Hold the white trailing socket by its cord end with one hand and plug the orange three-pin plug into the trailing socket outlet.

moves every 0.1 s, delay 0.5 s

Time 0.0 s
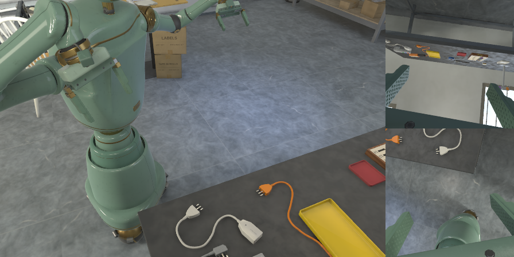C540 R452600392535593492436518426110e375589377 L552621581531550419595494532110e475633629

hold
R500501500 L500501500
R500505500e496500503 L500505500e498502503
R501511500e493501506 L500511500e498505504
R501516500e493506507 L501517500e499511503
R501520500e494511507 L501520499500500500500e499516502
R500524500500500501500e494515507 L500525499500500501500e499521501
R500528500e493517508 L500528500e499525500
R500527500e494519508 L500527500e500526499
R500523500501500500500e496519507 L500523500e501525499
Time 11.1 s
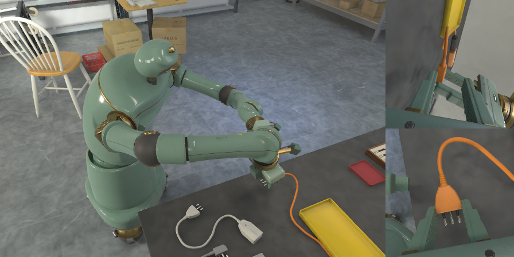C540 R560673393523594524543512410034e475628385 L566668409520522404507402479036e542680528

hold
hold
hold
hold
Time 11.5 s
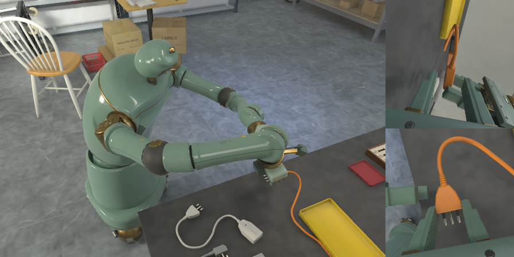C540 R562671394522593529533520408034e479635384 L567669405520521404507402480036e541681525

hold
R499499501 L499498501
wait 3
L500500496
L500501491500499501500
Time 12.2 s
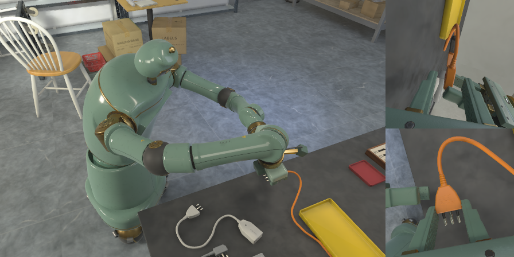C540 R562671394522593529533521408034e479636384 L567669405520521404507402480036e540681524

L500502486
L500502484500499501500
L501501485
L501501488
L501500492
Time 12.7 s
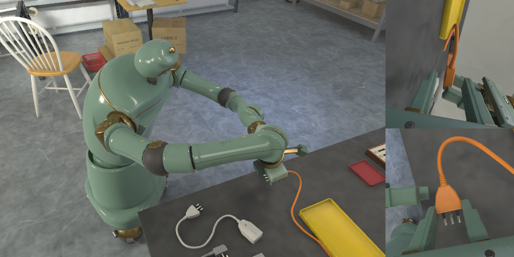C540 R562671394522593529533521408034e479636384 L567669405520521404507402480036e540681524

L500500494
hold
hold
hold
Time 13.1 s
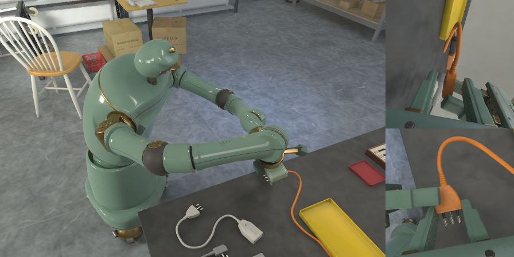C540 R562671394522593529533521408034e479636384 L567670398521521405509402480036e538679518

L499499500500500500464
hold
hold
hold
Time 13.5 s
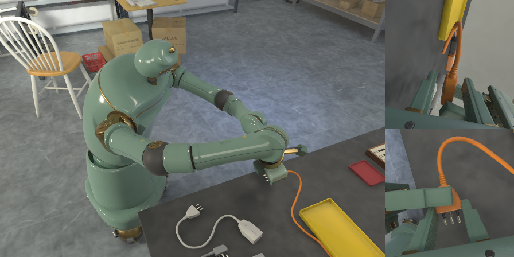C540 R562671394522593529533521408034e479636384 L568671395521521405509402480036e536678515

hold
hold
R499499501500500500521
hold
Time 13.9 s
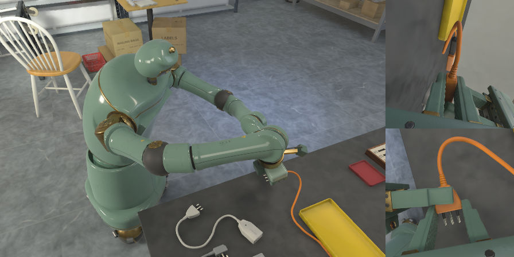C540 R562671394522593529533521408034e479636384 L568671395521521405509402480013e536678515

L500499501
hold
R496497498499501500500 L501499501
R490495495499503500500 L503499502
R484494491498508500500 L506499503
R482494487497514500500 L509499503500500499500
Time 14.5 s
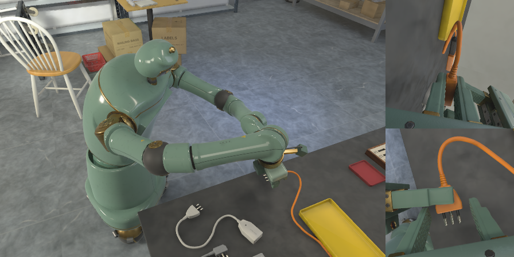C540 R562671395522593529533521408055e479636384 L568671395521521405509402480013e536678515

R482495484497518500500 L510499504
R483495483497519500500 L511499504499500499500
R484496481496519500500e481499489 L509499504
R484496480496519501500e484500491 L507499503
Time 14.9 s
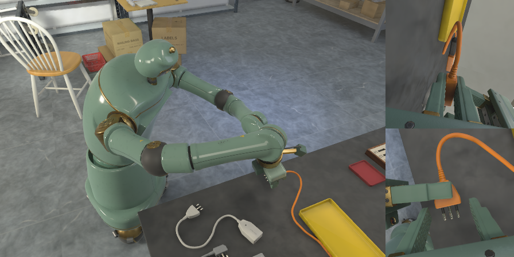C540 R560670394522593528531520407055e477635383 L568671396521521405509402480013e536678515

R485497479496519501500 L504499502
R486498479496519500500
R487500478496519500500
R487500478497519501500
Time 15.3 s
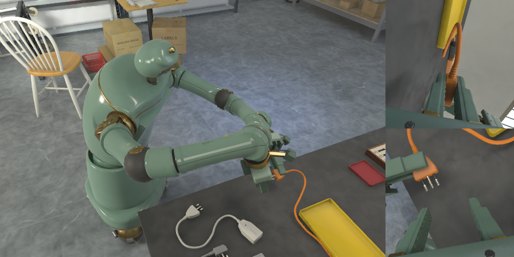C540 R553668387528594518508516402055e467634376 L573671397521521404508402481013e537677515

R488501479497519501500
R489501479496519500500
R490503480496519500500
R491504481496519501500e498503498
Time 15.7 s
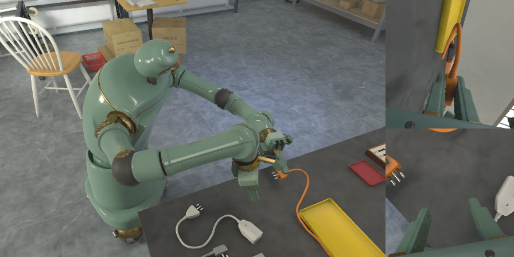C540 R547667378531595504481511402055e460634373 L575671398521520404507402481013e537677516

R492504484496518501500
R494505486496516500500 L500499500500501500500
R495503489497514500500
R496503493498511500500
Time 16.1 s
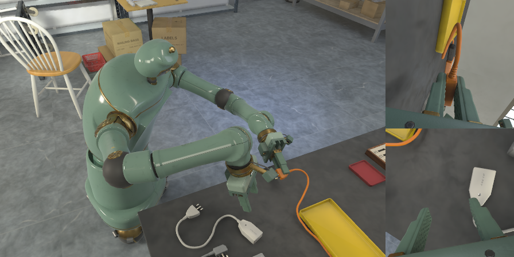C540 R542668369530595491455506411055e456633371 L575671398521520404507402481013e537677516

R497502496498507500500
L499499501
hold
hold
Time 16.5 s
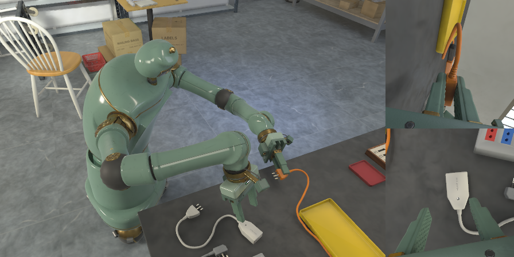C540 R539670362525594479433501426055e455634371 L575671398521520404507402481013e537677515

hold
R502505498501500500500
R504512496
R504518496
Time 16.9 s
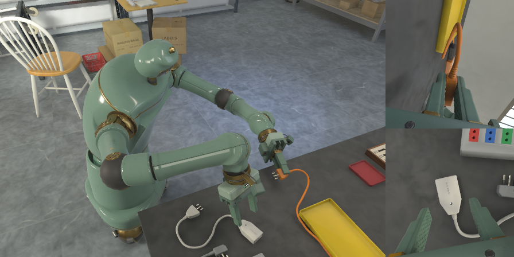C540 R538671360523594474425500434055e455634371 L575671398520520404507402481013e537677515

R503519497
R501517498500500500500
R500515499
R500511500
R500508501
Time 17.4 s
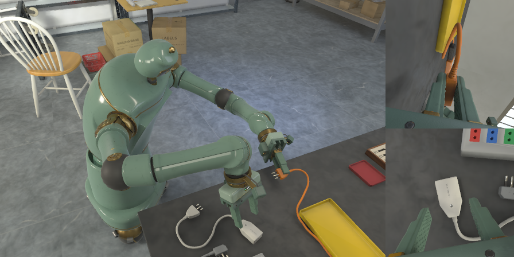C540 R539674359523594475425500434055e455635371 L575671398520520404507402481013e537677515

hold
hold
hold
R499499501500500500460
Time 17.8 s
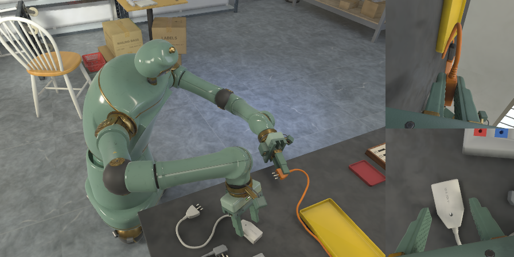C540 R540682358522594475425500433055e456638369 L575671398520520404507402481013e537677515

R499499500500500500460
R499499500500500500460
R499499500500500500490
R499499501500500500490
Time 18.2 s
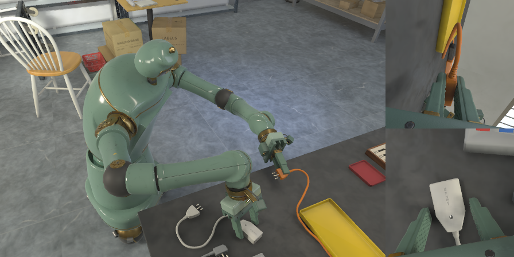C540 R540684358522594475425500433055e456639369 L575671398520520404507402481013e537677515

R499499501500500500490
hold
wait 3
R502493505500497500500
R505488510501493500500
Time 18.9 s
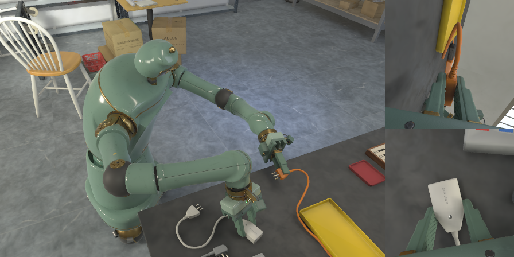C540 R540684358522594475425500433037e456639369 L575671398520520404507402481013e537677515

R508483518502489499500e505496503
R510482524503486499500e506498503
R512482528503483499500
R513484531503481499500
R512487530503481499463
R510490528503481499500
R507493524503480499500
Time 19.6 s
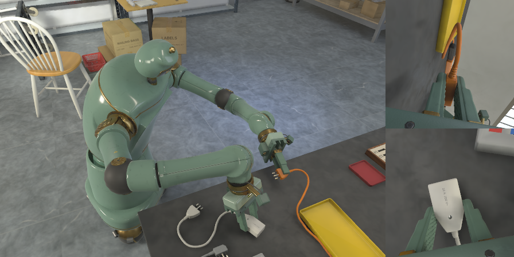C540 R542680362525594478432501427038e457638370 L575671398520520404507402481013e537677515

R506495521503480499500
R504496519504481499500
R503497517504481499500e504505500
R502498514504481499500e505506500
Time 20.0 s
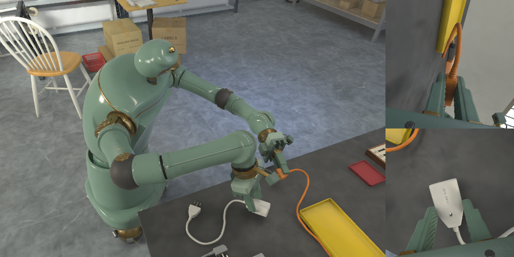C540 R548674374530595490453505412037e461635372 L575671398520520404507402481013e537677515

R502498512503481499500e505506500
R501498511503481499500e505503501
R501498510503481499500
R502498508503483499500
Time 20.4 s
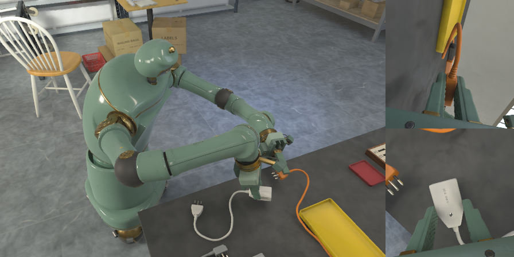C540 R551672383532595503479510403037e463635374 L575671398520520404507402481013e537677515

R502499506503486499500
R501499505502490499500
R500499504501493499500
R500498502
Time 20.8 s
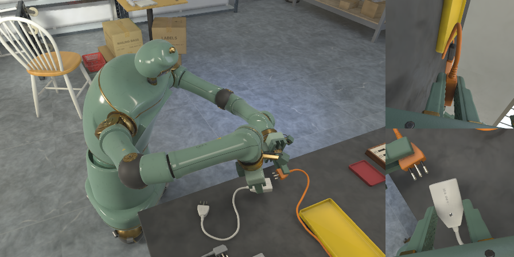C540 R552672388530594516507515401037e465637374 L575671398520520404507402481013e537677515

hold
R500499500500500500500
hold
R499499501
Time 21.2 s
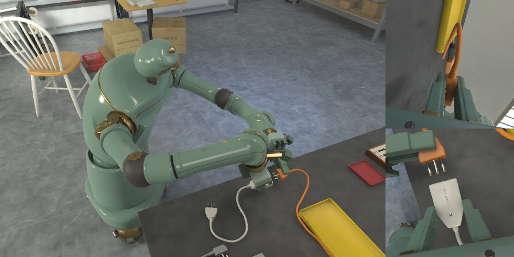C540 R553672391527593526528518406037e468637375 L575671398520520404507402481013e537677515

hold
R499501500497500501500
R499505500493500502500
R499511501489500503500
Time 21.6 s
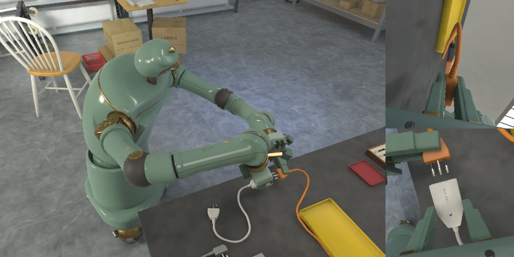C540 R553671391526593527531519407037e468637375 L575671398520520404507402481013e537677515

R499514501487501504500
R500515501489501504500
R500513501492500503500
R499510501495500501500
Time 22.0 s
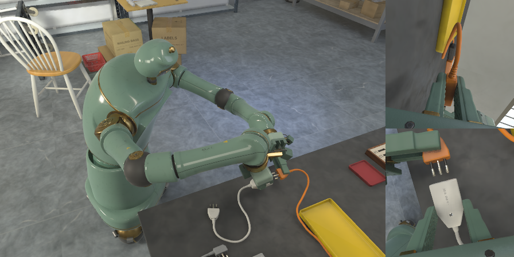C540 R553672391526593526531517406037e468637376 L575671398520520404507402481013e537677515

R499507501498500500515
R499503501e501506498
hold
hold
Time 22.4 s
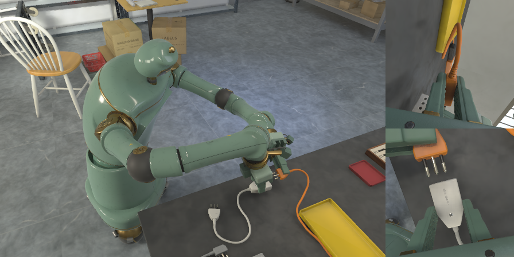C540 R553678391521597510529504404037e470635378 L575671398520520404507402481013e537677515

R499498500
hold
hold
hold
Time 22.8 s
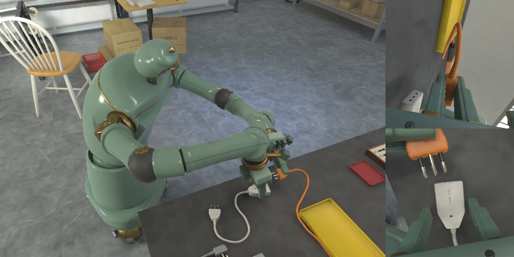C540 R553681392520598506530500404052e471636378 L575671398520520404507402481013e537677515

hold
R499500500500504497500
R499501500501508495500
R499502500501510494500
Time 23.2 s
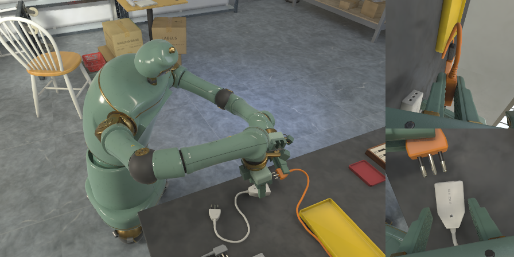C540 R553681392520598507530500404052e471637377 L575671398520520404507402481013e537677516

R499503500501508495500
R499505500501505497500
R499506500
R499504500
hold
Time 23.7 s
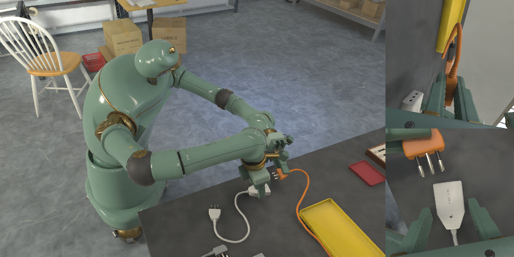C540 R553682391523597506524500403052e469638376 L575671398520520404507402481013e537677515

hold
R499499501500500500460
R499499500500500500460
R499499500500500500463
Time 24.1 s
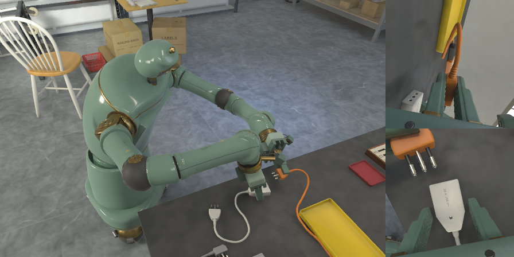C540 R553684391528596505516500401052e467639374 L575671398520520404507402481013e537677515

hold
hold
hold
R499493500
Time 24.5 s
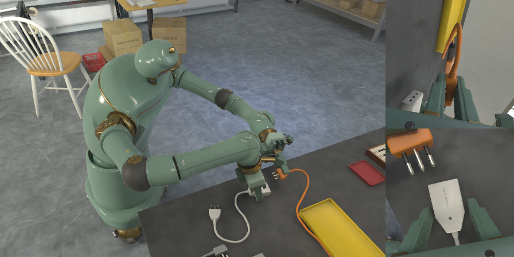C540 R553684391528596505516500401037e467640374 L575671398520520404507402481013e537677515

R498486500501499500500
R497479500504495501500
R497476500508492502500
R500477500510491503500
R501482502509492502500
R502489503507493501500
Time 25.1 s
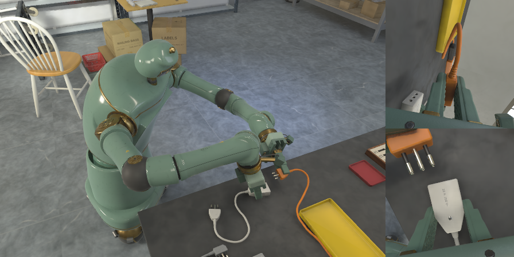C540 R553684391528596505516500401037e467639374 L575671398520520404507402481013e537677515

R502492502505495501500
hold
R500498501
hold
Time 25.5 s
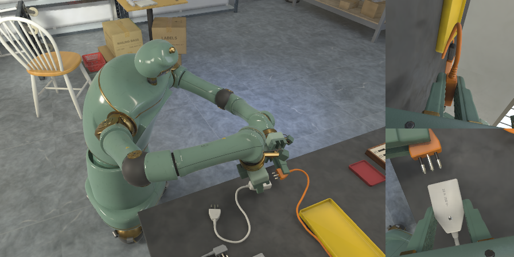C540 R552675391525595517525511404037e468636376 L575671398520520404507402481013e537677515

hold
L498499500
L497498500500500499500
L496498500
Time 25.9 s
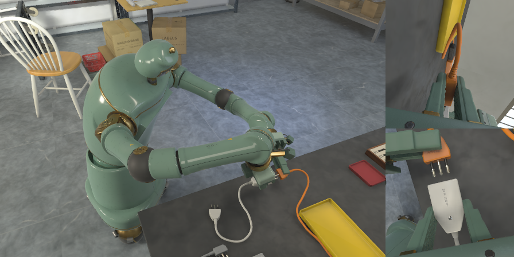C540 R553672391521594526532518407037e471635378 L575671398520520404507402481013e537677515

L497498500
L497499499
L496499499
L496499499
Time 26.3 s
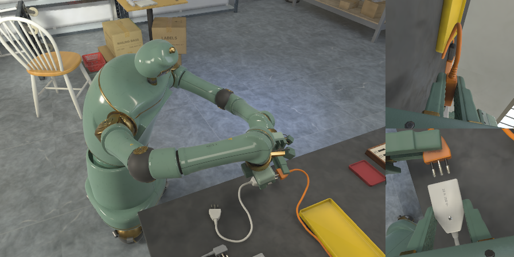C540 R553672392522594526532518407037e470635378 L575671398520520404507402481013e537677515

L496499500
L495499499
L494499499
L492499498
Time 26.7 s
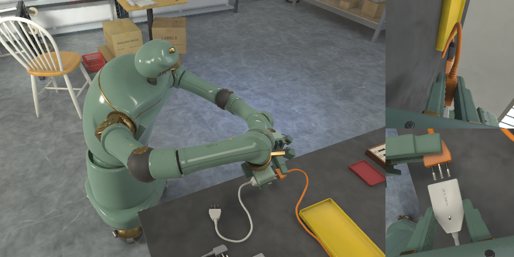C540 R553672392522594526532518407037e471635378 L574671397520520404507402481013e537677515

L492499498
L490499497500500500500
L489499496
L488499496
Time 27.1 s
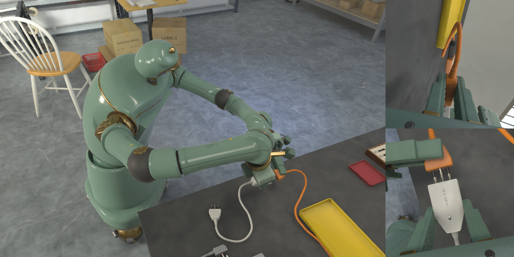C540 R553672392521594526532518407037e470635378 L572671397520520404507402481013e537677515

L488499496
L486499496
L485499495
L483498494
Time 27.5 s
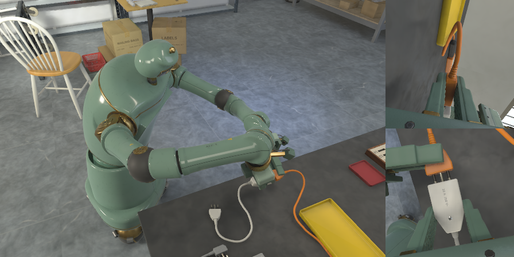C540 R553672391521594526531519407037e470635378 L570671396521520404507402481013e537678515

L482498493
L482498493
hold
hold
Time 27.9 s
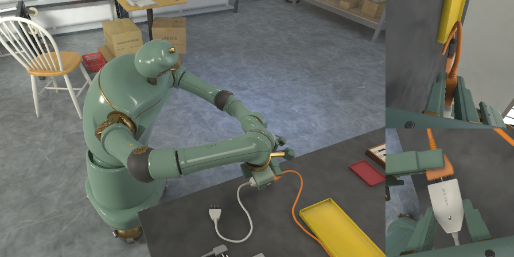C540 R552672391520594526532519407037e470635378 L569671396522520405507402481013e537679515

hold
L490498496
L494498498
L498498499
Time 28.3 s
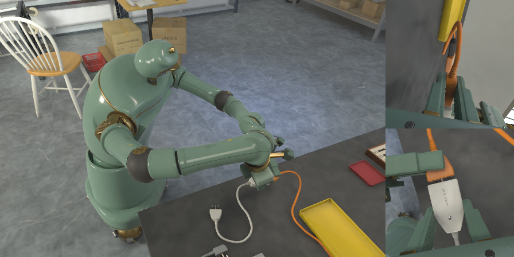C540 R551672391519595526532519407037e470635377 L567671395523520405507402481013e536679515

L500498500
L503498501
L505499502
hold
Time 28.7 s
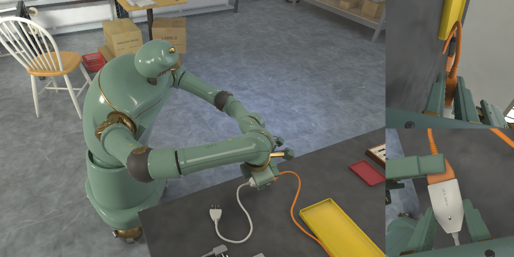C540 R552672391520595526532519407037e470635378 L567671395522520405507402481013e536679515

hold
hold
L501499501
L499499500500499500523
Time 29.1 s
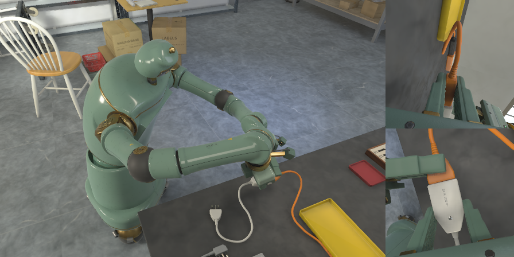C540 R553672392522594526531518407037e470635378 L568671395521520404506402481013e537678515

hold
hold
hold
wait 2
L499499502
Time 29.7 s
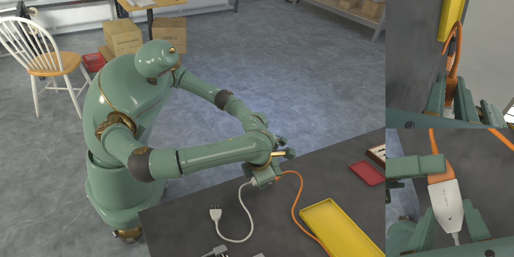C540 R553672392522594526532518407037e471635378 L569671396521520404506402481013e537678515

L498498509
L496496518
L494493528
L493490535
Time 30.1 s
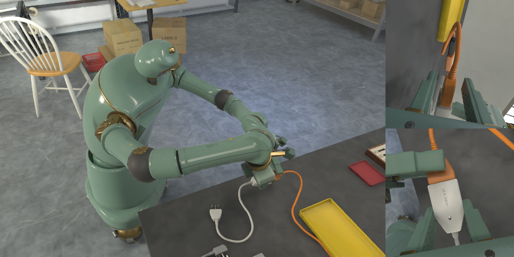C540 R553672392521594526532518407037e471635378 L569671395521520404506402481036e537678515

R499502500498500499500 L494489539
R500506500495500498500e497505497 L495488540
R500511500493500497500 L495488537
R499515500492500497500 L496489532
